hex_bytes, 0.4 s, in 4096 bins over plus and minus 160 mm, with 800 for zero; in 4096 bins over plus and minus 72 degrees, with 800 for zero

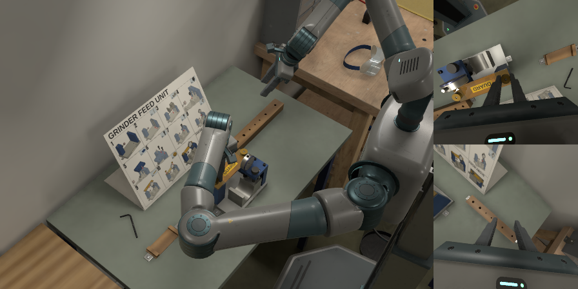R 224 1299 1400, -36 92 16, 9 -14 99, 49. L 49 1367 1031, 1 100 0, -78 0 -62, 24. Camera 1487, 3 76 65, 100 -4 0

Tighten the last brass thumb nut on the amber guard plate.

8007FE8008008008009D97FA800800800800800FF9
